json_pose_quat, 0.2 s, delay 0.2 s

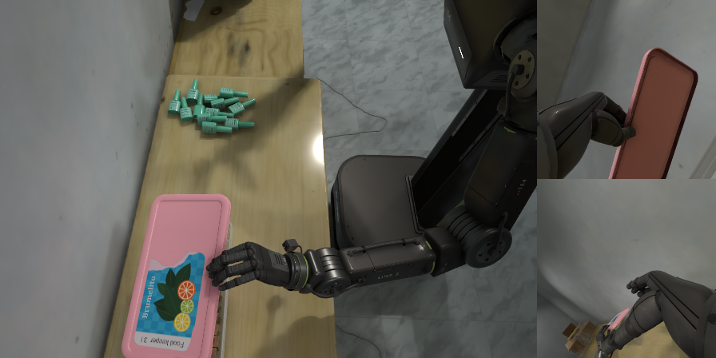R 480 -52 356, -11 99 4, 99 11 1, 81, tips 13 -10 103, 18 89 104, 3 90 105, -11 90 102, -24 88 86. L 576 469 182, 94 31 -16, -24 24 -94, 0, tips 14 -36 104, 16 -48 105, 4 -46 104, -10 -41 102, -23 -44 92. Camera 492 632 777, 0 -50 -87, -100 -3 1
{"right": {"position": [0.480, -0.052, 0.356], "rotation": [0.536, -0.457, -0.519, -0.485], "gripper": 0.081, "thumb": [0.013, -0.010, 0.103], "index": [0.018, 0.089, 0.104], "middle": [0.003, 0.090, 0.105], "ring": [-0.011, 0.090, 0.102], "little": [-0.024, 0.088, 0.086]}, "left": {"position": [0.576, 0.469, 0.182], "rotation": [0.577, -0.542, 0.535, -0.295], "gripper": 0.000, "thumb": [0.014, -0.036, 0.104], "index": [0.016, -0.048, 0.105], "middle": [0.004, -0.046, 0.104], "ring": [-0.010, -0.041, 0.102], "little": [-0.023, -0.044, 0.092]}}

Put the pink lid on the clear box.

{"right": {"rotation": [0.535, -0.456, -0.519, -0.485]}, "left": {"position": [0.580, 0.466, 0.163], "rotation": [0.583, -0.571, 0.522, -0.250], "thumb": [0.012, -0.058, 0.092], "index": [0.017, -0.031, 0.098], "middle": [0.004, -0.039, 0.101], "ring": [-0.009, -0.037, 0.100]}}
